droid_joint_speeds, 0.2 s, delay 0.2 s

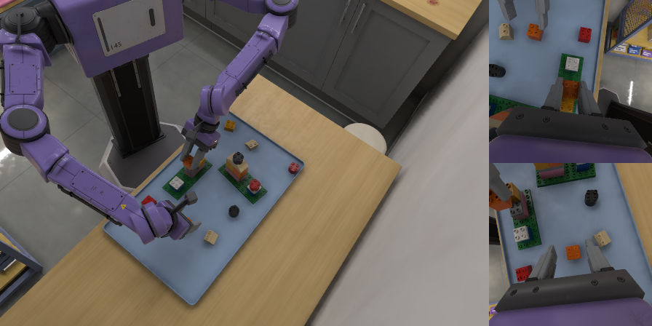R joints 89 29 75 56 106 84 -108, 622 -138 72, -10 52 -85, 98 19 0, 56. L joints 96 29 74 104 79 53 -15, 484 -42 94, 13 -49 -86, -96 -27 0, 30. Torso joints 780. Base. Camera 942 -298 1030, -34 36 -87, 59 80 10

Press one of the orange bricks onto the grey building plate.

[0.00, -0.02, 0.00, -0.02, 0.00, 0.01, -0.01, 0.40, -0.01, 0.00, 0.00, -0.01, 0.01, -0.01, -0.01, 0.78, 0.000, 0.000, 0.000, 0.00]
